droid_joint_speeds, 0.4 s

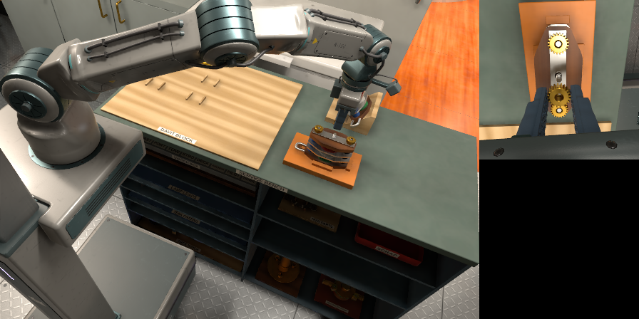R joints 74 63 39 58 -37 71 -131, 428 -564 971, -1 0 -100, -100 -3 1, 24. Torso joints 585. Base. Camera -315 -535 1585, 62 20 -76, 38 -92 7

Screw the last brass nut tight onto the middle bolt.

[-0.01, 0.03, -0.01, -0.02, -0.01, -0.02, 0.00, 0.99, 0.000, 0.000, 0.000, 0.000]
